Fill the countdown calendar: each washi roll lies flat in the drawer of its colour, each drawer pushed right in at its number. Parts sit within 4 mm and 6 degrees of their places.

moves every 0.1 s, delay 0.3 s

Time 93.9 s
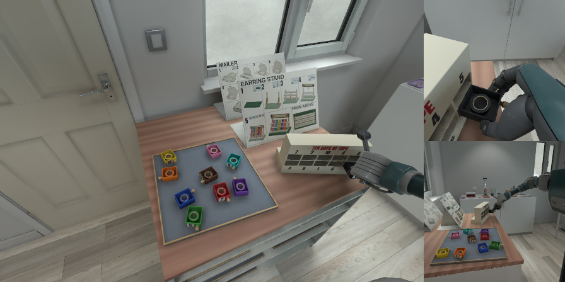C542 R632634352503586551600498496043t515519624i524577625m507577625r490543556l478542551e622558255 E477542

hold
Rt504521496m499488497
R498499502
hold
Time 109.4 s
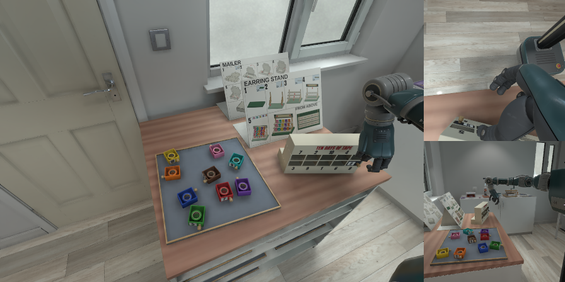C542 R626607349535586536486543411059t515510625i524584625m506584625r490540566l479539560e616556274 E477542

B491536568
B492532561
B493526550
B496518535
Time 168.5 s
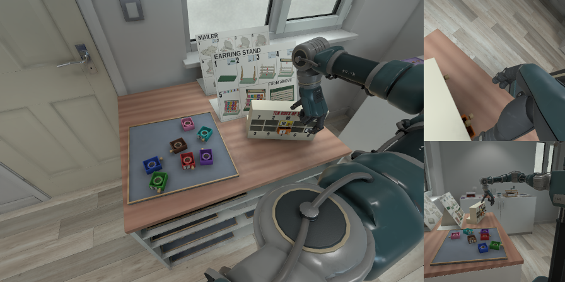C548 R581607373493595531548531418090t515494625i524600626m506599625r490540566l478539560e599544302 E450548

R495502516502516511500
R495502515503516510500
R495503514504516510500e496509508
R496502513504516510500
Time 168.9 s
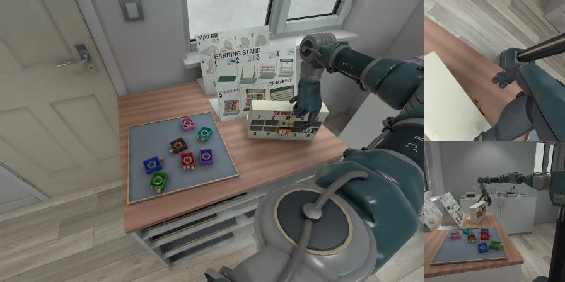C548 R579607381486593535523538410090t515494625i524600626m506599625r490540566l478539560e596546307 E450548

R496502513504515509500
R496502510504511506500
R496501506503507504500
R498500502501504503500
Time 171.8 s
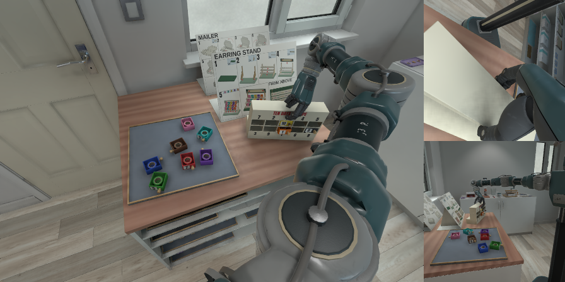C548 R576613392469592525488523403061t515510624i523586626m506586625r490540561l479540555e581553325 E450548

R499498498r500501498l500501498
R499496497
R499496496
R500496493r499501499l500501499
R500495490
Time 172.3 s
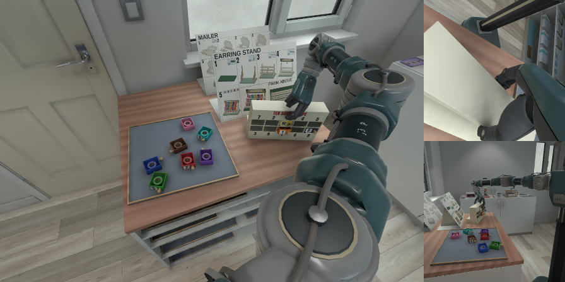C548 R576613392469592525488523403061t515510624i523586626m506586625r490541558l479540552e580553325 E450548

R499495487
R499496486r500502499
R499497486
R499499487
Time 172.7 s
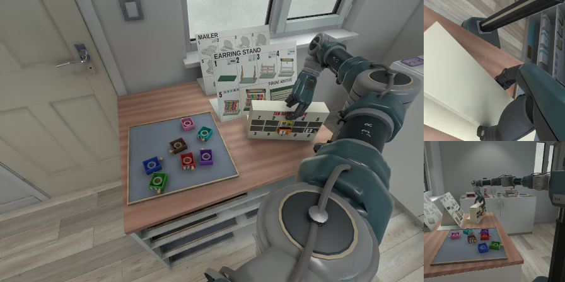C548 R576612391469592526488523403061t515510624i523585626m507585625r490542556l478542551e583552322 E450548

R499499487t502519499i500495500m499493499
R499499487
R499500487
R499501487i500497500m500495499
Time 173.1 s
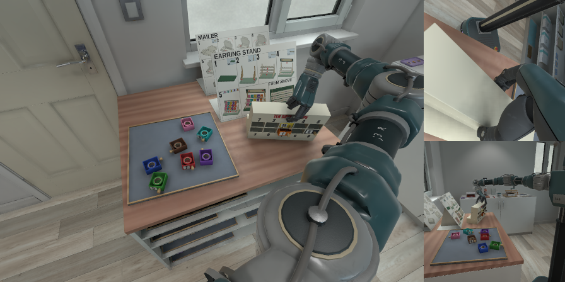C548 R575611387469591526487524404060t515509624i523583626m507583625r490543556l478542551e587551318 E450548

R499502489i500498499
R499502491498500500500
R499503494t504520498
R499504496i500497500m499494499
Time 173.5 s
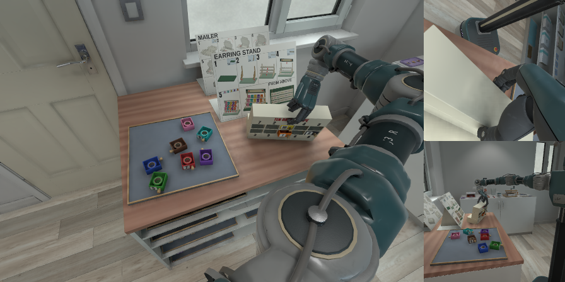C548 R575611383469591527487524404059t514509624i524582626m506583625r490543556l478542551e591550314 E450548

R499504497t505518498
R499504497
Rt505517499
hold
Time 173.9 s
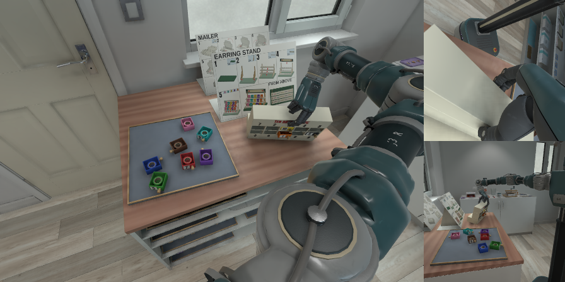C548 R575611382469591527487524404059t514510624i524583625m506584625r490543556l478542551e592550313 E450548

hold
Rt506521498i499496500m500492498
R499502498t506522498
R499501498
R499500498i500496500
R499499497t506522498i500495500m499492499
R499498497
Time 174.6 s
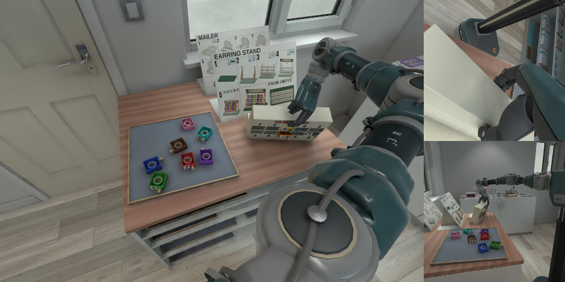C548 R575612382469591526487524404059t514509624i523582625m506583625r490543556l478542551e592550313 E450548

R499498496498501500500
R499498495496501501500
R499498495495500501500
R499498494495500500500
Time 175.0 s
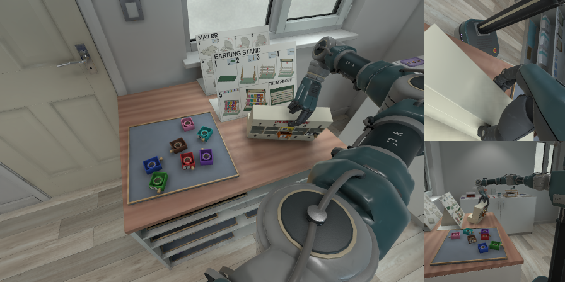C548 R575611381469591526487523404059t515510624i524583626m506584625r490543556l478542551e592550313 E450548

R499499494494500500500
R500499494494500501500
R500499494494501501500
R499500494493501500500
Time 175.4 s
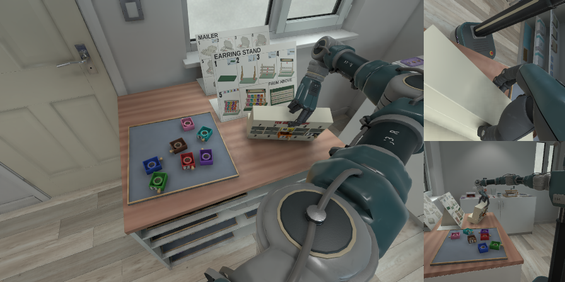C548 R575611380469593522487519403059t515510624i524583626m506585626r490543556l478542551e591550314 E450548

R499500494493500500500t507521498m499489498
R499500494493500500500
R499501494494500500500
R499502494494500500500
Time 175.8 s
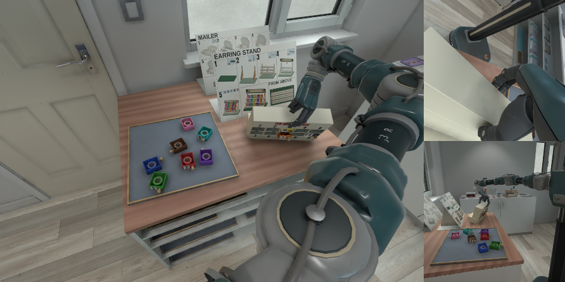C548 R575611379468594516487512402060t514510624i524583626m506585626r490543556l478542551e589550316 E450548

R499503495494500501500
R500505496
R500506497t508522498i498494499m500492498
R499507497
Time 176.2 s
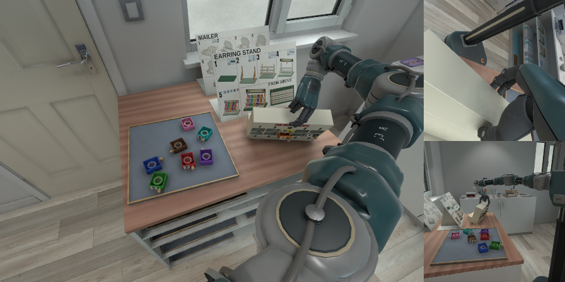C548 R575610379468594511487507401060t514509624i524583626m505584625r490543556l478542551e588551318 E450548

R499507498
hold
hold
hold
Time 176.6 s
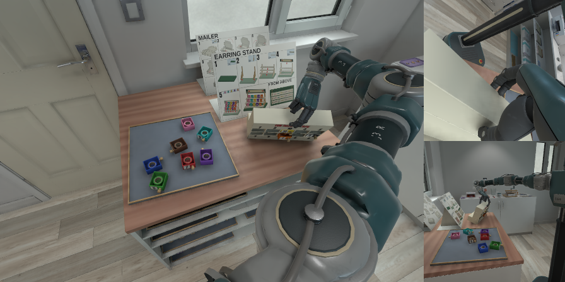C548 R575611378467594510487506401060t514509624i523584625m505584625r490543556l478542551e587551319 E450548

R499506498498500499500t505511500i499496500m501496500
R499505498500500499500t499500500i500499500m500499500
R500504499502499499500t500499500i500501500m500501500
R500502500503498499500t500499500i500502500m500501500
R500500500505498499500t501499500i500503500m500502500
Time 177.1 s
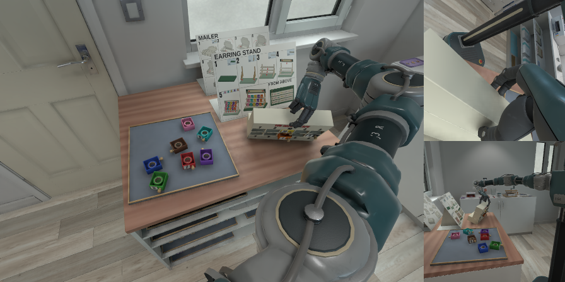C548 R575611378467594510487506401060t513509624i523584625m505584625r490543556l478542551e587551320 E450548

R499498499505499500500
R499498500505500500500e503502496
R499498502505500500500t501503500e502505497
R500499503505501500500e501504498
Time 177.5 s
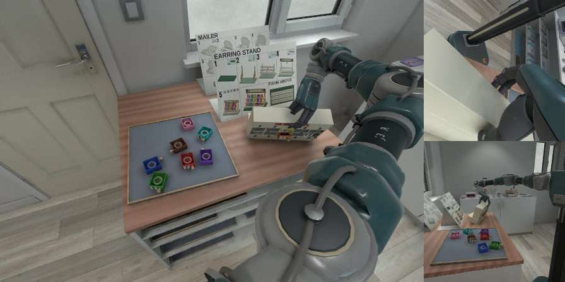C548 R576611378468594514489511401067t512504624i523586625m505586624r490543556l478542551e589550317 E450548

R500500504505501500500t501504500
R500500505503501499500t501505501
R500500506503501499500t501506501
R500500506
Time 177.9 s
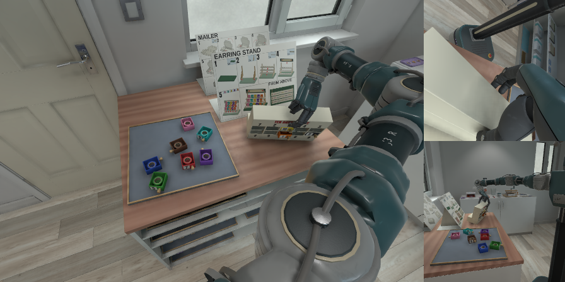C548 R575611380468592521489518402070t514503624i523587625m504587624r490543556l478542551e591551314 E450548

R500499506
R500499506t500507500
R500500505
R500500505501501500500
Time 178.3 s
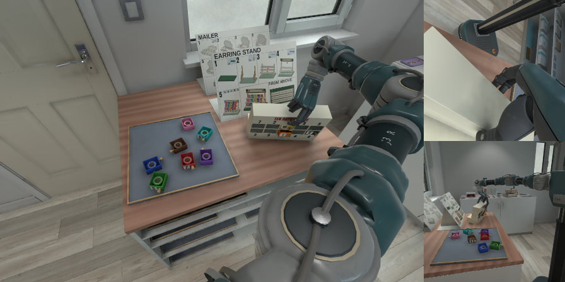C548 R576611384469592525488522403069t514503624i523587625m504587624r490543556l478542551e590551315 E450548

R500500505t499506500
R500499504t499506500
R500499503
R500499502500499500500
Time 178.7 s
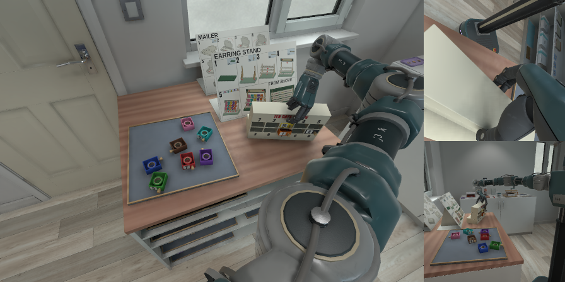C548 R576612387469592525487522403068t514505624i523587625m504587624r490543556l478542551e587552318 E450548

R500499501
R500499500500500500500t498506500
R500499500
R500499500499500500500
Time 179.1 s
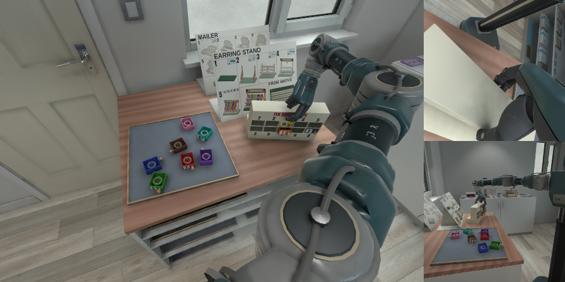C548 R576612390469592525487522403067t514505624i523587625m504587624r490543556l478542551e584552321 E450548

R500499500
R500499499
R500499498
Rt499504499
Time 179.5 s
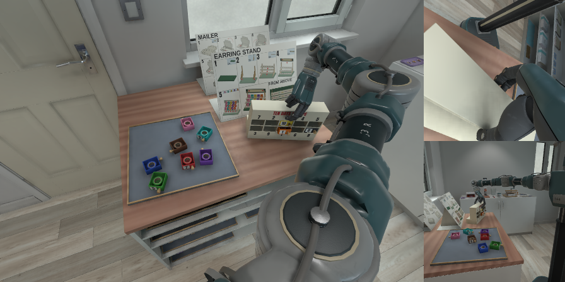C548 R576612391468592524487521403067t514505624i523587625m504587624r490543556l478542551e581553324 E450548

hold
hold
Rt499502500
Rt501504501i500497500m502498501r500497510l501497509
Rt502502501i500495500m502495501
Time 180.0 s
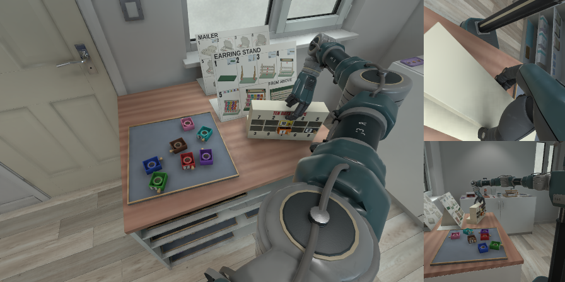C548 R576613392469592524487521403065t513508624i523587625m504587624r490543556l478542551e580553325 E450548

Ri500495500r500498508
Rt501504500i500499500m500499500
Rt501514499i500496500m500496499r500500499l500501498
Rt501522498i500492500m500492499r500500497l501500497
R499499498t502524497i499489499m500490498l501500497
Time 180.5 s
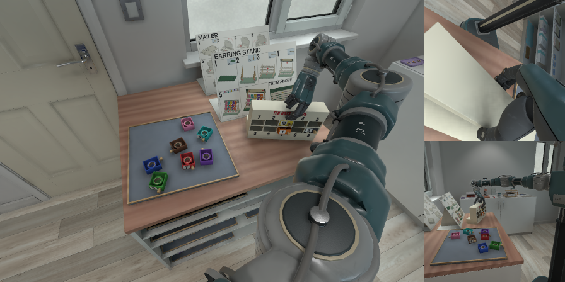C548 R576612392468592524488521403063t514507624i523585625m506585625r490540565l479539559e580553325 E450548

Rt502524497i499488499m500489498r500500497l501501497
Rr500500497l501500497
Rl500500498
Rr500500497l500500498
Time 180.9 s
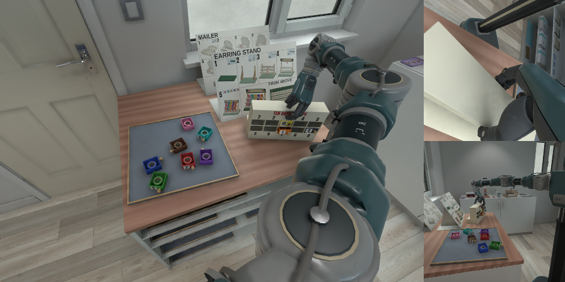C548 R576613392469592524488521403060t514510624i524585625m506585625r490540563l479539557e580553325 E450548

R499498497
R499497497r500501497l500501498
R500495497
R500494497
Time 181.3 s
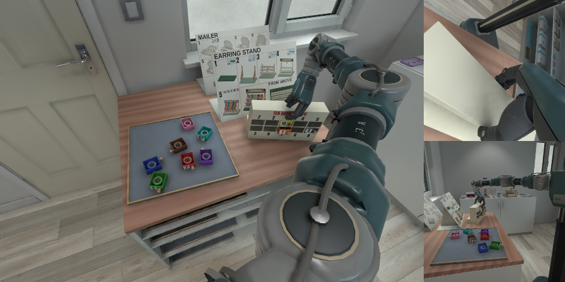C548 R576613392469592524488521403060t514510624i524585625m506585625r490540559l479539554e580553325 E450548

R500492497t501523497r500501499l500501499
R500490497
R500489496
R499489496t498521497i499486499m499487498r499501499l500501499
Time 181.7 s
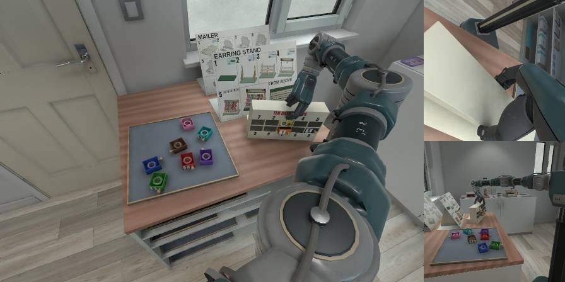C548 R576612392469592523488521403060t515511624i524585625m507585625r490541557l479540552e580553324 E450548

hold
R499493496
R500489496
Rt496521497r500501500
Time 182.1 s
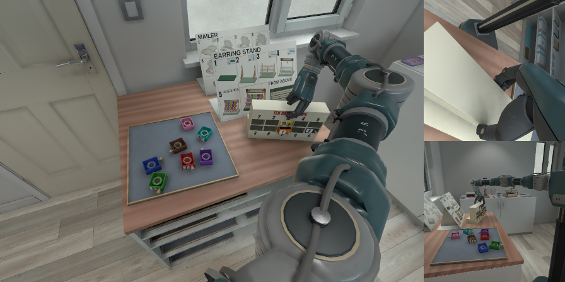C548 R576610391469592523488520403060t517511625i524586625m507585625r490542556l478542551e580553324 E450548

hold
R499502497t499515498i499491499m500492498
Rt503498500i500501500m500501500
Rt505486502i501506500m500506501r500499500
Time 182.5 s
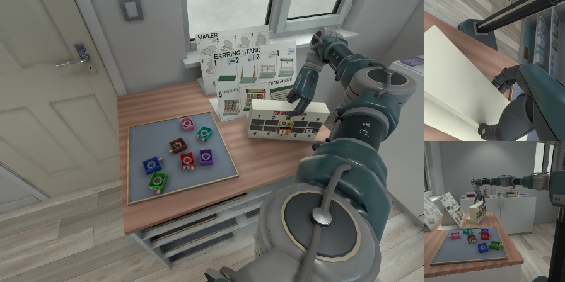C548 R576608391468592524487521403050t513517624i524582625m506582625r490543556l478542551e580553324 E450548

Rt505486502i501507500m500507501
Rt505488501i500505500m500505500
Rt503493500i500504500m500504500
Rt504488500i500505500m500506500r500500501l500499501
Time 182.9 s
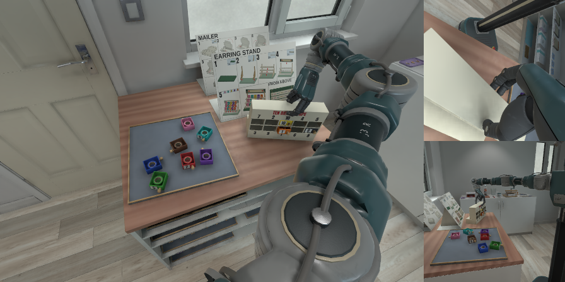C548 R576608392468591525487522403052t511517624i524584625m506584625r490542556l478542551e581553325 E450548

Rt503489500i500503500m500503500r500499502l501497503
Rt501494500i499501500r500499506l500499504
Rt499500500r500499504l501498504
Rl501499505
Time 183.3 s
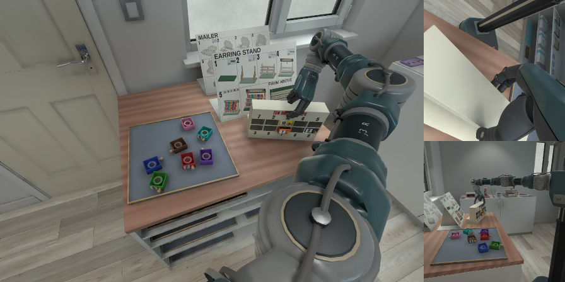C548 R576609392468592524487521403071t516504624i525590625m506590626r490542557l478541551e580553325 E450548

Rt499502500r500500502
R500500498l500501503
R499501498r500500502l500500502
Rr500500502
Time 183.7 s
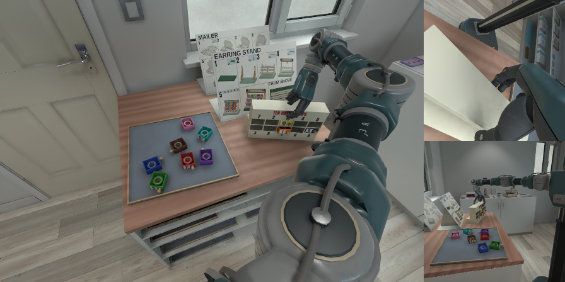C548 R576609392468592524487521403074t516502624i524591625m506591625r490541561l479539557e580553325 E450548

R499498497501500499500r500500502
R500495497504501499500r500500502
R499488495509504498500
R499482494512505497500
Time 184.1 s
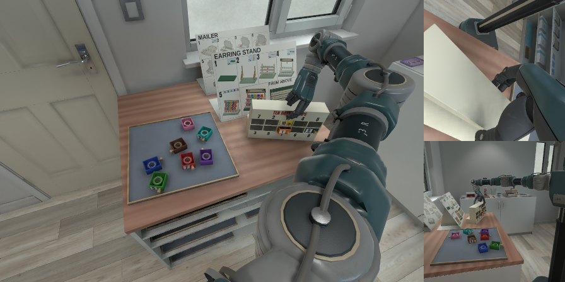C548 R576609392469592524488521403073t515503624i524591625m506591625r490541564l478539559e580553325 E450548

R499481495511501497500
R499485498508495497500
R499490502505488497500
R500492504502483497500
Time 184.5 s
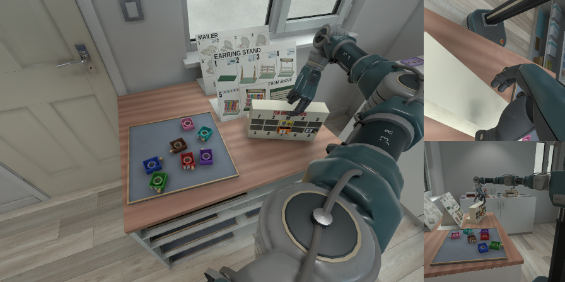C548 R576604391473589537484534407073t515503624i524591625m506591625r490541566l479539559e588551317 E450548

R500493505501481497500
R499493505500480497500t500503500i500496500m500497500
R499493504501481496500t500509500i500491500m500492500
R499493504501481496500t500512500i500487500m500488500
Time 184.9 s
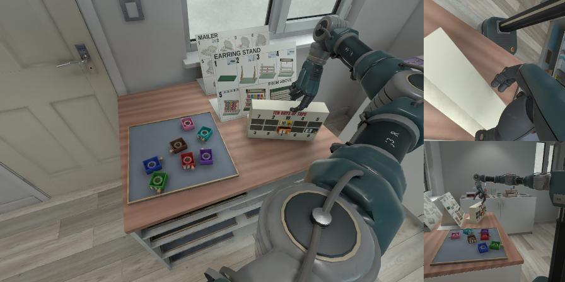C548 R576600393470588537503540408073t515503624i524591625m506591625r490541566l479539559e589551316 E450548

R499494505501481497500t500512500i500488500m500488500
R499495506501481498500t500509500i500495500m500495500
R498498507502481498500t500503500i500497500m500496500
R498500508502481499500t500502500
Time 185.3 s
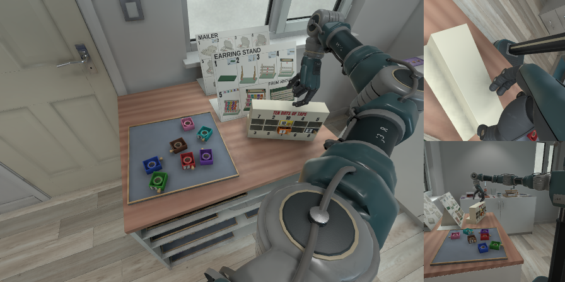C548 R576597395464589528531540414053t515512624i524579625m506581626r490541566l479539559e585551320 E450548

R498501508502480500500t500504499i500496500m500496499
R498501509503481500500t500501500i500499500m500499500
R498502509503481500500
R498502508503481500500
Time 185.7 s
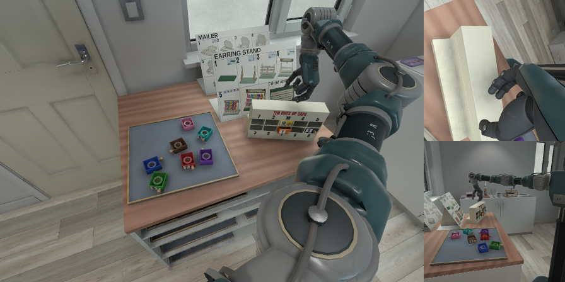C548 R575597398459589519554541426042t515518624i524575625m506575625r490541566l479539559e581551324 E450548

R497502508502481500500
R498501509503481500500
R497501509503480500500
R497501508503480500500
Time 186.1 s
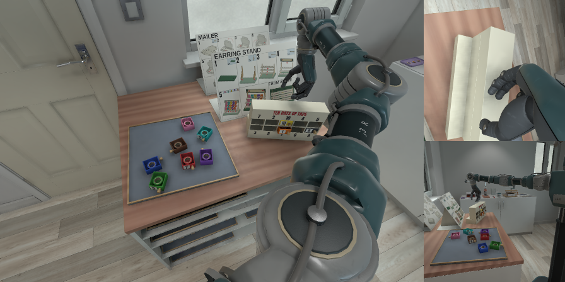C548 R574598402454588510572543446040t515519624i524574625m506574625r490541566l479539559e577552327 E450548

R497502508502481500500
R497502508502481500500
R497501509503481500500
R497501509503481500500
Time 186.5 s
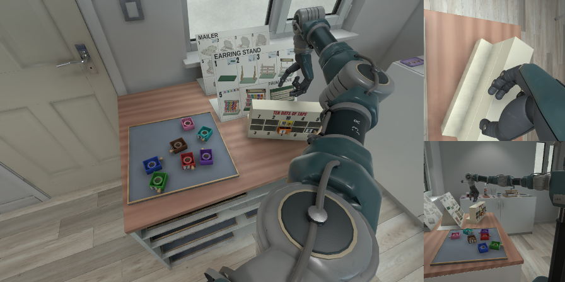C548 R573599407452588499584545470040t515519624i524574625m506574625r490541566l479539559e574553330 E450548

R498505508503482500500
R498510507502482500500
R499520505502484501500
R499529504502485501500
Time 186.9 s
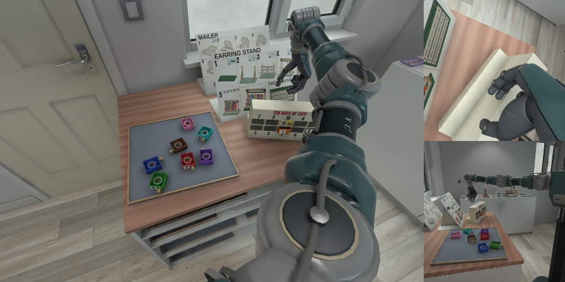C548 R572600411454588489589546495040t515519624i524574625m506574625r490541566l479539559e570553332 E450548

R500535503501487501500
R500536502501488501500
R499533500501491500500
R500529498501495500500
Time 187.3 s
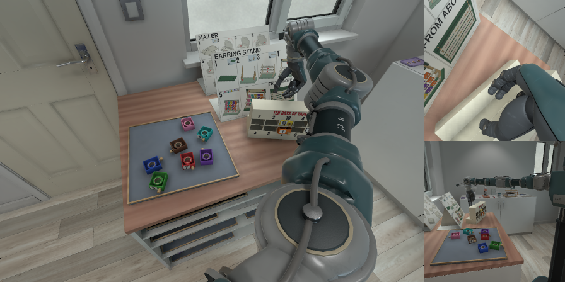C548 R572610414456588480587547517040t515519624i524574625m506574625r490541566l479539559e567555334 E450548

R500526497
R500523497
R499521497
R499520496
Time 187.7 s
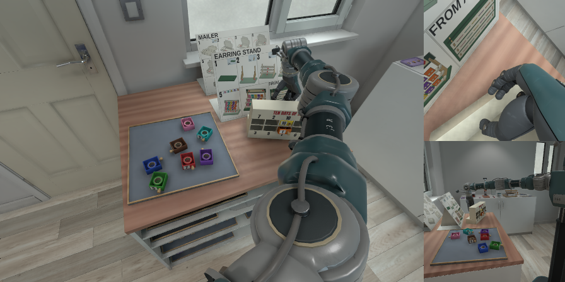C548 R572624414458587475584548527040t515519624i524574625m506574625r490541566l479539559e564559335 E450548

R499515496
R500509496
hold
hold
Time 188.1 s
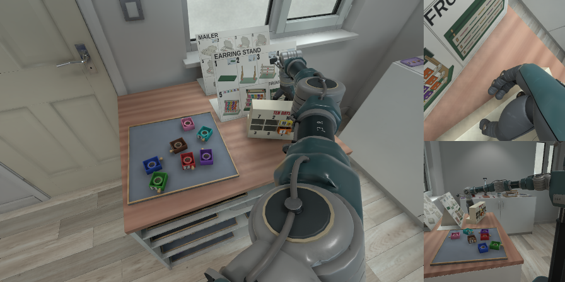C548 R572633414458587475584548527040t515519624i524574625m506574625r490541566l479539559e561564336 E450548

R499498495
hold
hold
hold
